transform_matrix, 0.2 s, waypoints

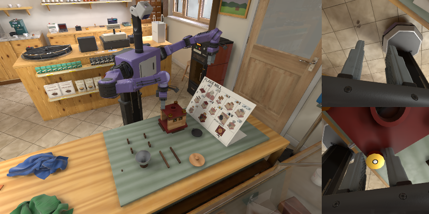R 375 -159 160, 0 -1 -100, 57 -82 0, 34. L 480 361 323, 0 0 -100, -16 -99 0, 36. Base. Camera 894 -908 816, -47 66 -59, 82 58 -1
right matrix: 0.819 0.574 0.000 0.375 0.574 -0.819 -0.006 -0.159 -0.004 0.005 -1.000 0.160; gripper: 0.034
left matrix: 0.987 -0.158 -0.001 0.480 -0.158 -0.987 0.000 0.361 -0.002 0.000 -1.000 0.323; gripper: 0.036
base: 0.000 0.000 0.000

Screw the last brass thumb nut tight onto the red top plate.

right matrix: 0.299 0.954 0.003 0.375 0.954 -0.299 -0.005 -0.159 -0.003 0.005 -1.000 0.161
left matrix: 0.987 -0.158 -0.002 0.480 -0.158 -0.987 0.000 0.361 -0.002 0.000 -1.000 0.323
